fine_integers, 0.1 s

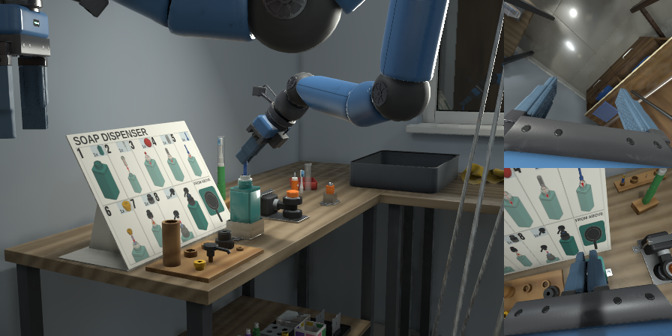R 378 -652 193, 59 -39 -71, -55 -83 0, 8. L 630 96 334, 0 0 -100, 0 100 0, 94. Base. Camera 383 767 386, -2 -99 -15, -100 2 0
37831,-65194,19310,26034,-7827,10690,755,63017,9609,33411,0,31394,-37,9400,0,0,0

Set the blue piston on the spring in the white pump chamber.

37867,-65204,17740,26171,-7887,10515,0,63163,9378,33332,0,31410,-2,9400,11,-2,2
